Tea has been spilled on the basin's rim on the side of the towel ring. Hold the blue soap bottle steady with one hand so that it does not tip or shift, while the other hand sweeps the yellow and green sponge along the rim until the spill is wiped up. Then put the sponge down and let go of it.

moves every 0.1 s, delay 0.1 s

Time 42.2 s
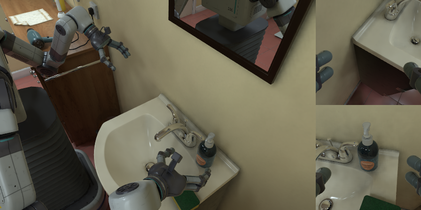C546 R520640327557550565575500434097t500442646i512557647m488556647e408663296 L460640452567567467456500410092t500555646i512446647m488446647e358671491

hold
hold
hold
hold
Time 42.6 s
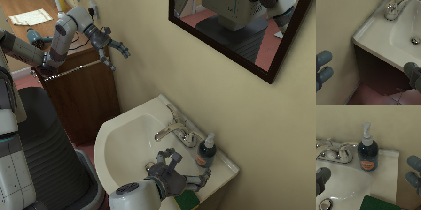C546 R520640327557550565575500434097t500442646i512557647m488556647e408663296 L460640452567567467456500410092t500555646i512446647m488446647e358671491

hold
hold
hold
hold
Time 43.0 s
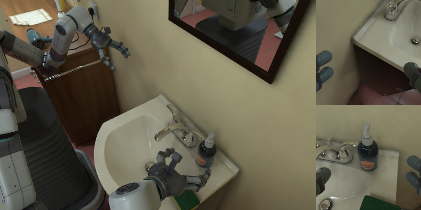C546 R520640327557550565575500434097t500442646i512557647m488556647e408663296 L460640452567567467456500410092t500555646i512446647m488446647e358671491

done
